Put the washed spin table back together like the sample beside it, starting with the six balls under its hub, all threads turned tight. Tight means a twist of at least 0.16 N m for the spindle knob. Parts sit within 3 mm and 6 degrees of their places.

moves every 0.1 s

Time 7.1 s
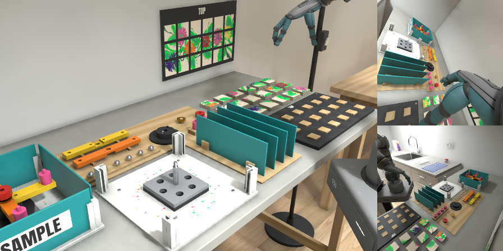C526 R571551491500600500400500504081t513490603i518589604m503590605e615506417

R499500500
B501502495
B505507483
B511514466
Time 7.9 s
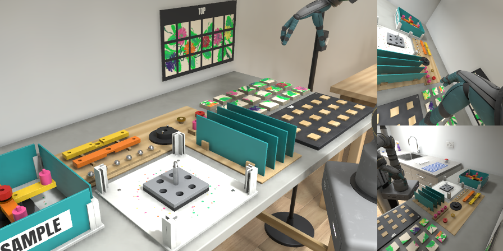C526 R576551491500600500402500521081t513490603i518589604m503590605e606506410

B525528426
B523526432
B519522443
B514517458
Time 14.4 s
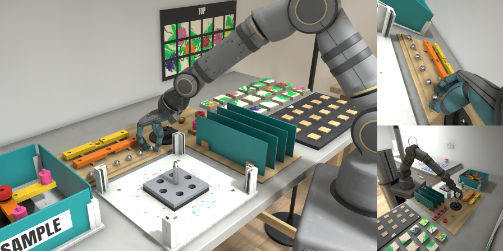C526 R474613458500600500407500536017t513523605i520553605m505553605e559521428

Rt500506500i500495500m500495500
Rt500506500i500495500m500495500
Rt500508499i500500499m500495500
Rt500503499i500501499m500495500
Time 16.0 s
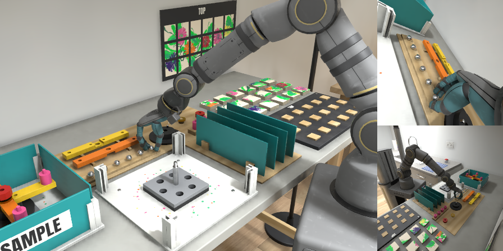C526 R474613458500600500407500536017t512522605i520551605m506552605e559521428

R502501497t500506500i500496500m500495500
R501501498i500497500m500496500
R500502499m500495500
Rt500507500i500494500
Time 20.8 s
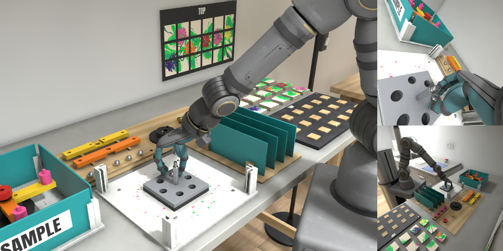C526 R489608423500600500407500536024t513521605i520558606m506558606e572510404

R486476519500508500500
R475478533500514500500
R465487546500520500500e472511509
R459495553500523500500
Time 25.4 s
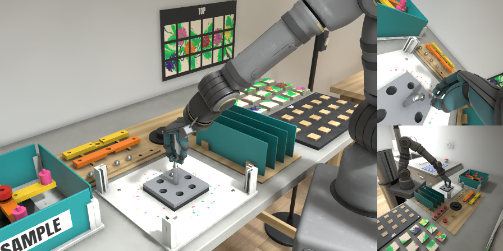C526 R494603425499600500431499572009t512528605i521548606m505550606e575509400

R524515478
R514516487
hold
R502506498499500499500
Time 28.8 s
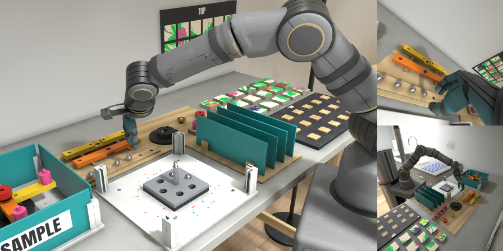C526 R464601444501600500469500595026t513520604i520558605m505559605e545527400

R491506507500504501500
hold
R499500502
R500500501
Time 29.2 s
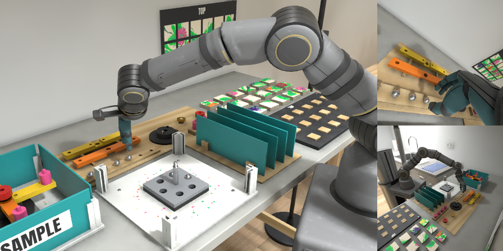C526 R461603445500600500473500596026t513520604i520558605m505559605e542530401

hold
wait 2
R500509501
R500519501
R499526502
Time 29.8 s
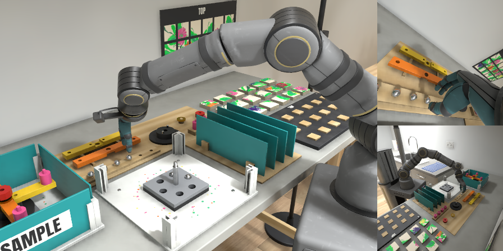C526 R461605445500600500473500596026t513520604i520558605m505559605e542530401

R499526502t500502500i500498500m500497500
R500519501t500504500i500496500m500495500
R500511501
Rt500504500i500496500m500495500
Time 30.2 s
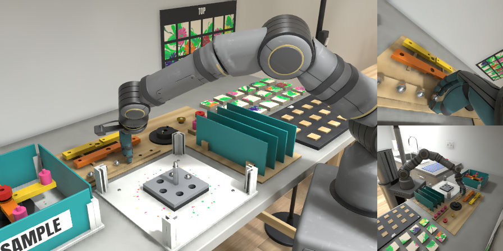C526 R461612445500600500473500596020t513523604i520555605m505555605e540533401

R500501501t500503500i500496500m500495500
Rt500503500i500496500m500495500
Rt500503500i500496500m500495500
Rt500504500i500496500m500495500
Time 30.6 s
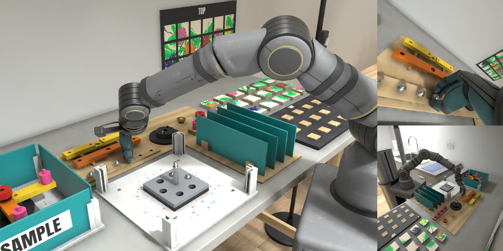C526 R461613445500600500473500596012t513526604i520551605m505550606e539533401

Rt500499500i500496500m500500499
Ri500495500m500501499
Rt500504499i499499500m500497499
Rt500509498i499498499m500495499
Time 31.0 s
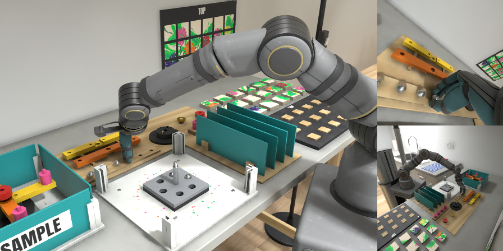C526 R461613446500600500473500596012t513525604i520548606m505550605e539533401

Ri499499499
Ri499498498
Ri499497499m500495498
R501494500
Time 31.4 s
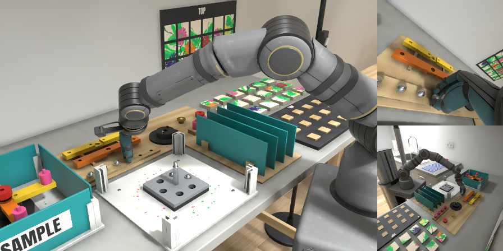C526 R461613445500600500473500596010t513527604i520549605m505549606e540533401

R501484500t500506498
R502472499i500498499m500496498
R505461497
R509455494e519478502
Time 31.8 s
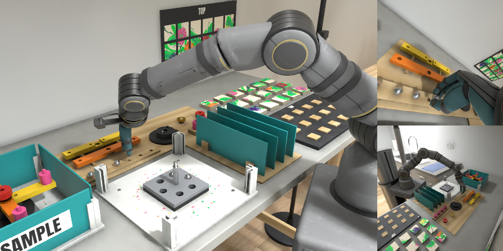C526 R461606445500600500473500596010t513526604i520549605m506549605e542530401

R513452490t500505499
R518454486
R523458482
R528463478
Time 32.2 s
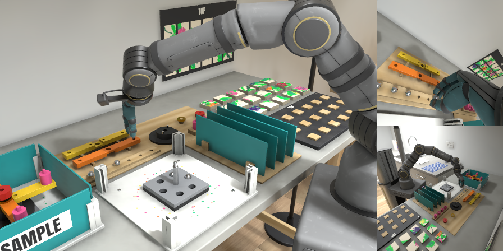C526 R466592441500600500473500596010t513526604i520549605m506549605e550522400

R532468475
R534474473t501507498
R536479471m499495498
R538484470t501508498
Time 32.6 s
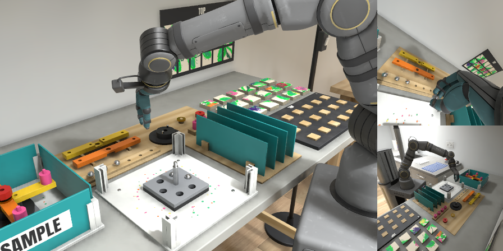C526 R476582433499600500473500596010t513526604i520549605m506549605e561515398

R539489469t500507498
R539495468
R539503468
R537513470
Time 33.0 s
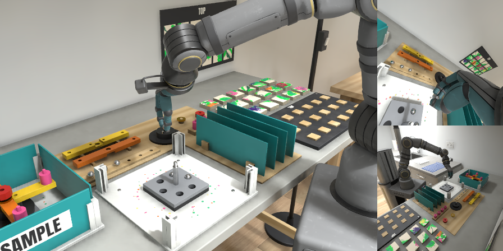C526 R488580422499600500473500596010t514527604i520549605m505548605e573509398

R533523474
R527533478
R521540483
R515546488
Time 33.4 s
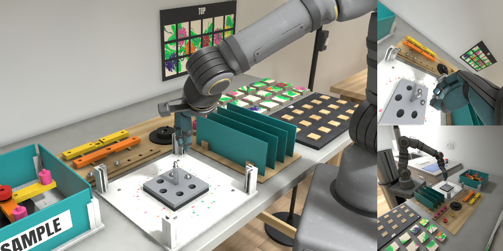C526 R498589414499600500473499596010t514527604i520549605m505548605e578508399

R511549493
R506546497
R503539498
R501528500
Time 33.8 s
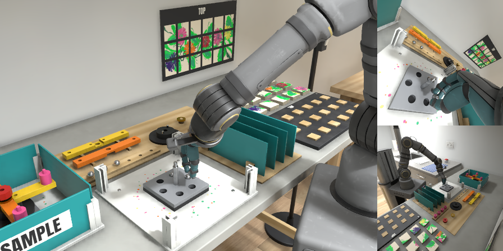C526 R500602412500600500473500596010t514527604i520549605m505548605e573510396

R501516500
hold
hold
hold
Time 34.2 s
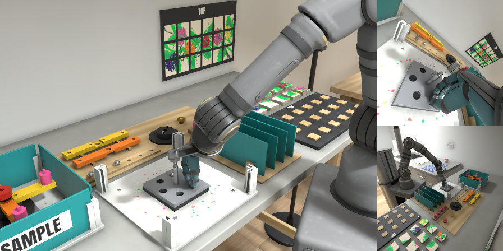C526 R501608412500600500473500596010t514527604i520549605m505548605e571511395

hold
Rt499506499
hold
hold
R500503501
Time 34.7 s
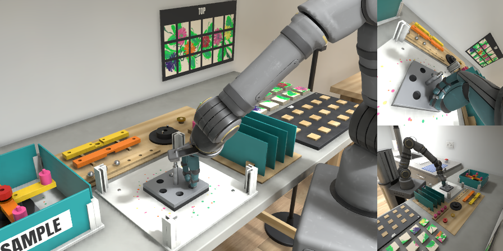C526 R501608412500600500473500596010t513526605i520549605m505548605e571511395

R499506501t499505499i500499500m500496499
Rt500502500m500499500
Rt500499500i500501500m500501500
R500500501t500499500
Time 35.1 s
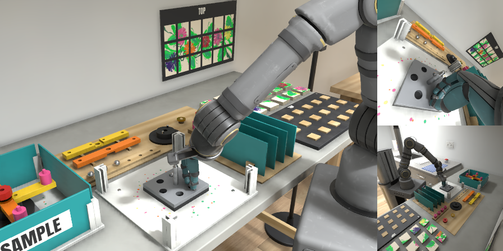C526 R501609412500600500473500596012t513525605i520549605m505549606e570511394

Rt500498500i500503500m500502500
Rt500497500i500503500m500503500
R500499501t500495500i500506500m500507500
Rt500497499i500505500
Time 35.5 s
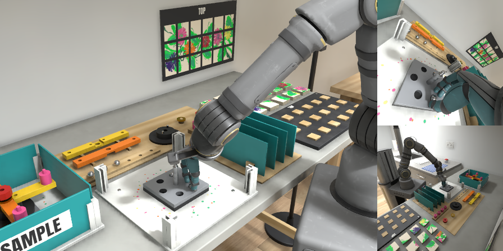C526 R501609412500600500473500596017t513523605i520553605m505552606e570511394

Ri500504500
hold
hold
R500490501t500499500i500502500m500502499
R499479502
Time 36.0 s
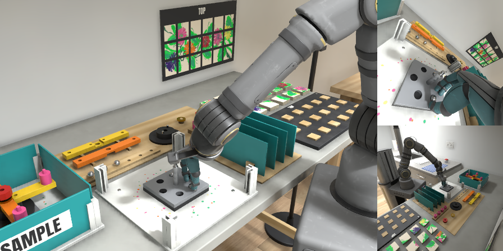C526 R501609412500600500473500596023t513521604i520557605m505557606e570511394

R497461503
R493449506m500501500
R482442511500499499500
R471445518
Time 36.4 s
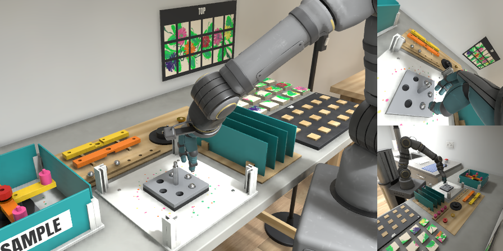C526 R499595413500600500473500596026t513520604i520558605m505559605e576509398

R457462526
R447482532500498500500
R441504535
R439518536500498501500
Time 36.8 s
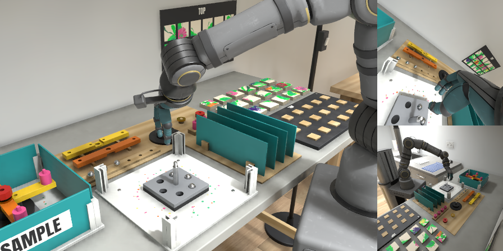C526 R484586422501600500471500596026t513520604i520558605m505559605e568512397

R440527536500498501500
R441531535500498501500
R444533533500498501500
R450532530500498501500
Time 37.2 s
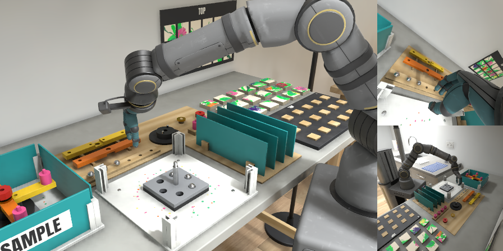C526 R466594433501600500469500595026t513520604i520558605m505559605e550523398

R462529523500498501500
R474524516
R486516509
hold
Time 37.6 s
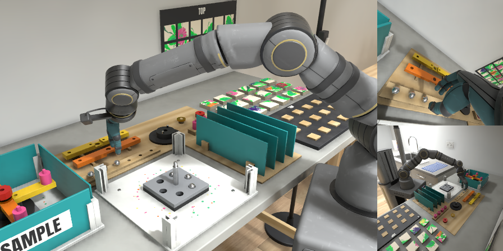C526 R456602439501600500468500595026t513520604i520558605m505559605e540533401

hold
hold
hold
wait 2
R501509500
